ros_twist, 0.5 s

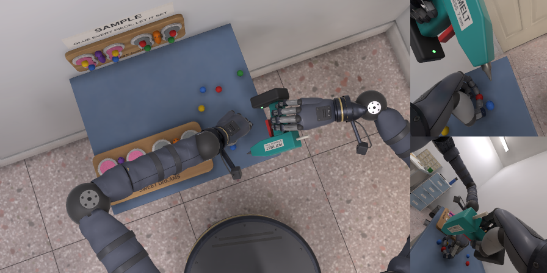R 503 -75 943, 14 71 -70, -16 71 69, 22, tips 15 27 125, 21 64 125, 4 63 125, -13 61 122, -28 60 109. L 509 26 780, 0 0 -100, -54 84 0, 4, tips 17 -32 107, 18 -59 109, 6 -43 74, -10 -40 66, -21 -39 60. Base. Camera 318 136 2164, 14 -2 -99, -13 -99 0

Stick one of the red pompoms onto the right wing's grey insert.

right_twist: {linear: {x: 0.000, y: 0.005, z: 0.001}, angular: {x: 0.00, y: 0.00, z: 0.00}}
right_gripper: {position: 0.007}
right_thumb: {thumb_x: 0.000, thumb_y: 0.000, thumb_z: 0.000}
right_index: {index_x: 0.000, index_y: 0.000, index_z: 0.000}
right_middle: {middle_x: 0.000, middle_y: 0.000, middle_z: 0.000}
right_ring: {ring_x: 0.000, ring_y: 0.000, ring_z: 0.000}
right_little: {little_x: 0.000, little_y: 0.000, little_z: 0.000}
left_twist: {linear: {x: 0.001, y: 0.017, z: 0.098}, angular: {x: 0.00, y: 0.00, z: -0.14}}
left_gripper: {position: 0.000}
left_thumb: {thumb_x: 0.002, thumb_y: -0.004, thumb_z: -0.005}
left_index: {index_x: 0.001, index_y: 0.006, index_z: -0.005}
left_middle: {middle_x: 0.001, middle_y: 0.000, middle_z: -0.010}
left_ring: {ring_x: 0.000, ring_y: 0.000, ring_z: -0.010}
left_little: {little_x: 0.001, little_y: 0.000, little_z: -0.010}
cmd_vel: {linear: {x: 0.000, y: 0.000}, angular: {z: 0.000}}
